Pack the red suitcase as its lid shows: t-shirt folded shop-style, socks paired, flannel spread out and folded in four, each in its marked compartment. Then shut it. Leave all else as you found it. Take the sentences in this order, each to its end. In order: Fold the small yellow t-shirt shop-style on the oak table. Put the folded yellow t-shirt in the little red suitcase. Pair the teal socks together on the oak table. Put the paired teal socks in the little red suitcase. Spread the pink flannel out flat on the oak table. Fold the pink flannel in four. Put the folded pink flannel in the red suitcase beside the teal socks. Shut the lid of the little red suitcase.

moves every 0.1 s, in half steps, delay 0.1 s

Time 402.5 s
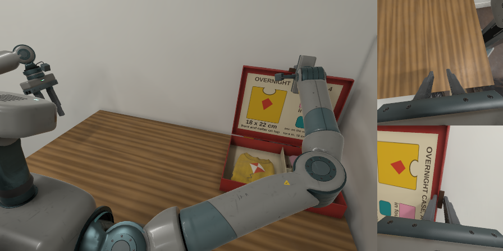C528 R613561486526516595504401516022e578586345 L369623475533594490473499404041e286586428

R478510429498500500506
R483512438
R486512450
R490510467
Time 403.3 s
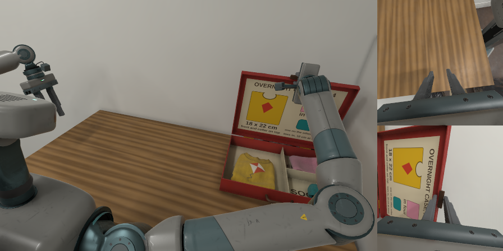C528 R609563471527516595504401516022e581592333 L369623475533594490473500404041e286586428

R499502502498498500510
R499502502498498500506
hold
hold
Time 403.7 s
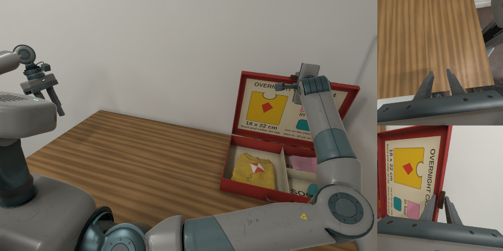C528 R609563472526517595504401516029e581592333 L369623475533594490473499404041e286586428

R498496500
R499496504498500500500
R502498508
R500500508496500501500
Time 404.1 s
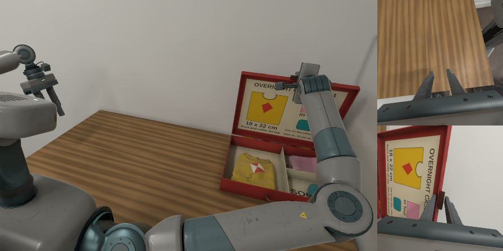C528 R609563472526518595505402517028e581592334 L369623475533594491473499404041e286586428

R500502498
R495506481496500501500e500494492
R491510463494502501500
R485514448490500502500
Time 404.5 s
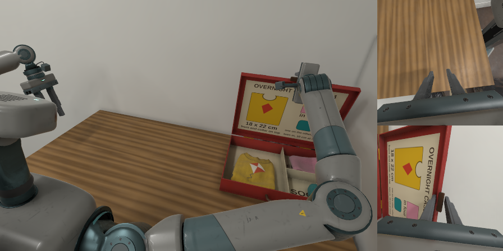C528 R609564472526520595505402519028e581591334 L369623475533594490473499404041e286586428

R482520443488500503500
R481524439486500503500
R483526438486500503500
R483526438486500503500
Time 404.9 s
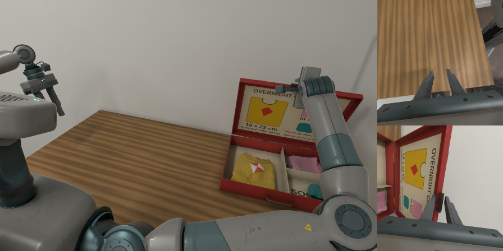C528 R606568462526527593507404526029e581593327 L369623475533594490473499404041e286586428

R486522450488500503500
R490512469
hold
hold
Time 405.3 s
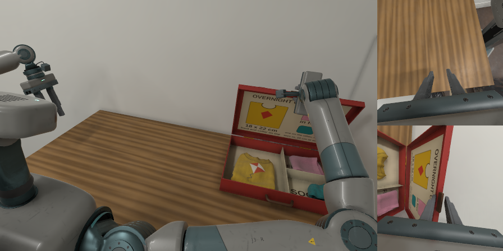C528 R605572454525533591509406532029e582596322 L369623475533594490473499404041e286586428

hold
R494506485496500501500
R490516469494500501503
R484528450490500502500
R483538438489500505500
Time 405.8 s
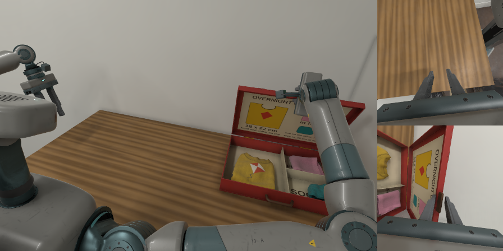C528 R604574452525535590509406534032e582597321 L369623475533594490473499404041e286586428

R479548433485500506500
R479554431484500504500
R479558433484498504500
R482562434484498504503
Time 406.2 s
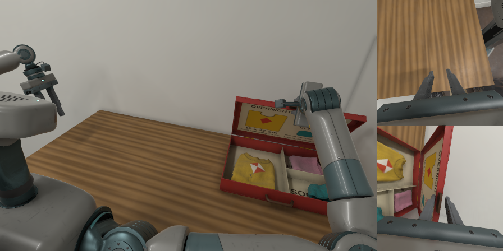C528 R600583440524543587512410542032e583605313 L369623475533594490473499404041e286586428

R483566438484500504500
R483568440486500503500
R484572444486500503500
R485574448489500505500
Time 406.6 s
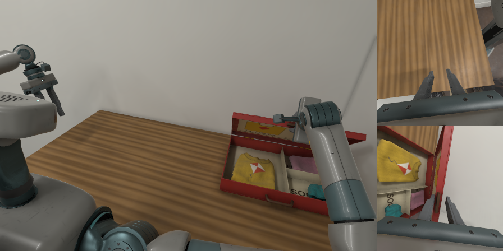C528 R598593431523550583513414548035e582611307 L369623475533594490473499404041e286586428

R485574454489500505500
R486572458490500502500
R487570462492500502500e490546467
R489568466494500501500e490548467
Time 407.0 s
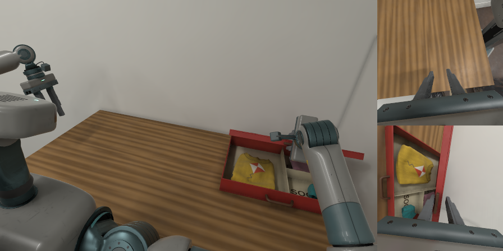C528 R595608422522557579515418554035e581621299 L369623475533594490473499404041e286586428

R491564471e489546474
R492558475
R493550481498498500500
R494542483
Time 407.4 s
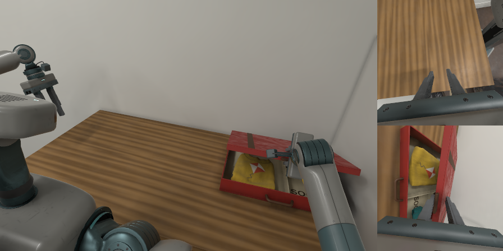C528 R594620417522558578516419556035e579629294 L369623475533594491473499404041e286586428

R495534489
R496526491
R496516493
hold
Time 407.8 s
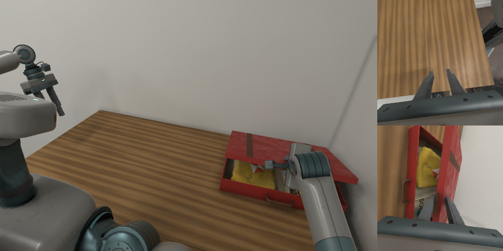C528 R594626415521559578515419557035e578632291 L369623475533594490473499404041e286586428

hold
hold
R499500494
R497504488
R494512483
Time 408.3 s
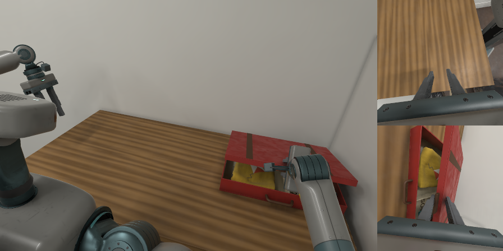C528 R593627415521559578515419557035e577634290 L369623475533594490473499404041e286586428

R493518479
R492524477
R492528477e487530482
R493532481e487532481
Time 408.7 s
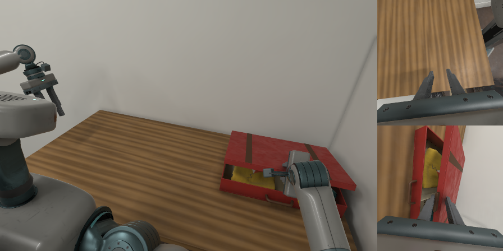C528 R592630412521559578515419557035e576636288 L369623475533594490473499404041e286586428

R494534483e487530481
R495534487e487524482
R498534490e488520486
R497532495
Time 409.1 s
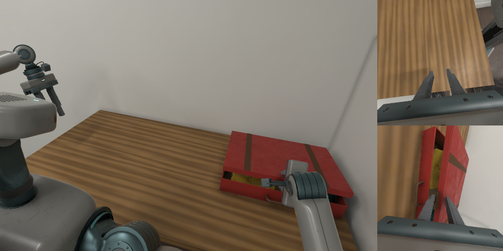C528 R592637409521559578515419557035e573643284 L369623475533594490473499404041e286586428

R497530497
R497524497
R497520497
R500516498
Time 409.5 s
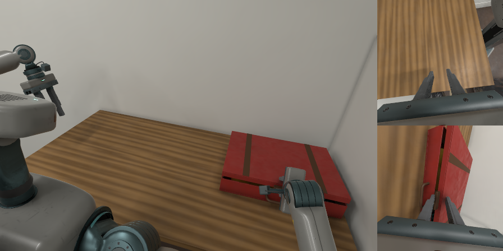C528 R591642408521559578515419557035e571644282 L369623475533594490473499404041e286586428

R500512498
R500508498
hold
R498502499
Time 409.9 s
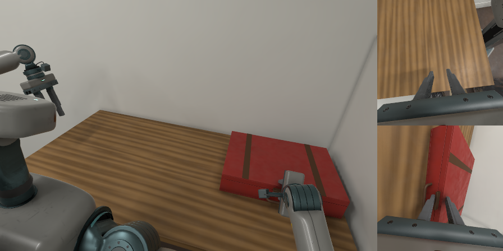C528 R592645408521559578515419557035e571645281 L369623475533594490473499404041e286586428

hold
hold
R500498498
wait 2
R497492488
R493484479
